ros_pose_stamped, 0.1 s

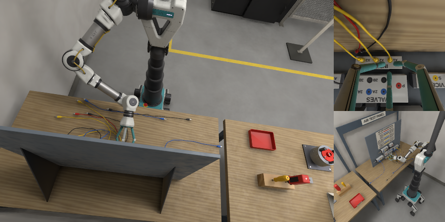R 663 -110 877, 92 1 -40, 19 87 46, 29, tips 0 -21 199, 18 10 200, -19 11 200. Base. Camera 911 23 1964, -45 7 -89, -10 99 13
pose: {position: {x: 0.6630, y: -0.1099, z: 0.8774}, orientation: {x: 0.214, y: 0.810, z: 0.145, w: 0.527}}
gripper: {position: 0.0289}
thumb: {thumb_x: 0.0000, thumb_y: -0.0205, thumb_z: 0.1995}
index: {index_x: 0.0183, index_y: 0.0099, index_z: 0.2000}
middle: {middle_x: -0.0185, middle_y: 0.0106, middle_z: 0.2001}
base: {forward: 0.0000, left: 0.0000, turn_left: 0.000}

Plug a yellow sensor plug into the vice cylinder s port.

pose: {position: {x: 0.6347, y: -0.1218, z: 0.9042}, orientation: {x: 0.250, y: 0.842, z: 0.113, w: 0.464}}
gripper: {position: 0.0272}
thumb: {thumb_x: 0.0000, thumb_y: -0.0193, thumb_z: 0.1995}
index: {index_x: 0.0177, index_y: 0.0096, index_z: 0.1999}
middle: {middle_x: -0.0173, middle_y: 0.0095, middle_z: 0.1995}
base: {forward: 0.0003, left: 0.0001, turn_left: 0.000}
